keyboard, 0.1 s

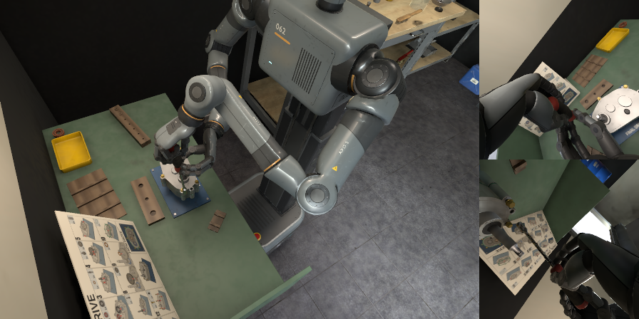R -95 718 464, -85 2 -53, 52 18 -83, 17, tips 17 30 123, 25 62 125, 6 64 125, -14 59 121. L -111 661 464, 11 99 -7, 91 -8 40, 23, tips 17 -27 123, 25 -66 125, 6 -66 125, -13 -40 60. Base. Camera 1807, 8 82 57, 99 -10 0

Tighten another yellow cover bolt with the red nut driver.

R> thumb -1 -1 0 index 0 2 0 middle 0 2 0 ring 0 2 0 L> x15 ring 0 -1 -2
